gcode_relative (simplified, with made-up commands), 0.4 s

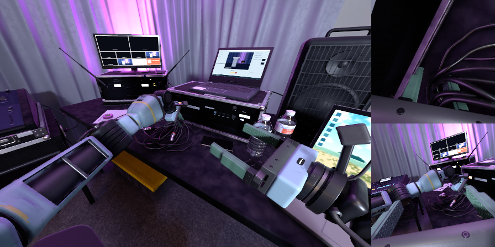R 494 96 235, 27 96 7, 96 -28 0, 110. L 799 465 32, 55 -8 -83, -81 -27 -52, 34. Head 34 28. Camera 246 51 396, 73 50 -48, 56 -83 0

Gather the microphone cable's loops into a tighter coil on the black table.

T1 G91 G1 X0.0 Y-0.1 Z0.0
T2 G91 G1 X-20.3 Y2.4 Z24.6 A0.0 B0.0 C0.0 S46.0
